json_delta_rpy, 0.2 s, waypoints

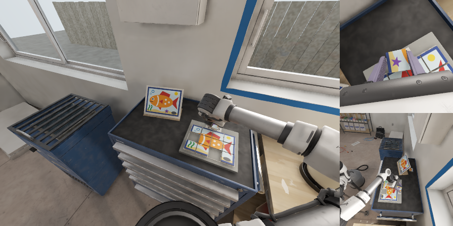R 712 -153 1027, 49 -33 -81, -56 -83 -1, 49. Base. Camera 253 11 1468, 74 9 -66, 13 -99 0

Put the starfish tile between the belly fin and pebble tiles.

{"arm": {"position": {"x": -14.9, "y": 0.1, "z": -1.0}, "rotation": {"roll": 0.0, "pitch": 0.0, "yaw": 10.5}, "grip": 0.35}, "base": {"forward": -0.1, "left": 0.0, "turn_left": 0.0}}
